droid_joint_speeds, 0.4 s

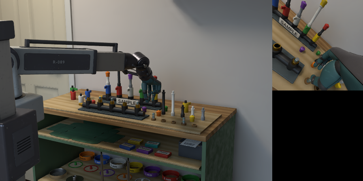R joints 36 84 118 19 -51 -34, 645 -353 949, 0 -2 -100, 99 -16 0, 23, tips 15 29 122, 24 66 123, 6 67 122, -8 32 78, -19 32 70. Torso joints 711. Base. Camera -946 -863 1384, 92 33 -23, 34 -94 -1

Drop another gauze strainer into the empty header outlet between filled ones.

[0.31, -0.04, 0.109, 0.21, -0.09, -0.39, 0.75, 0.000, 0.000, 0.000, 0.000, 0.000, 0.000, 0.000, 0.000, 0.000, 0.000, 0.000, 0.000, 0.000, 0.000, 0.000, 0.000, 0.000, 0.000, 0.000]
